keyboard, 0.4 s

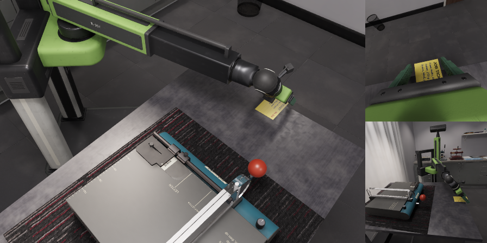R 353 896 853, 44 76 49, 74 0 -67, 89. Camera 909, -1 77 63, 100 1 0

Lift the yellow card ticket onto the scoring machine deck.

> x3
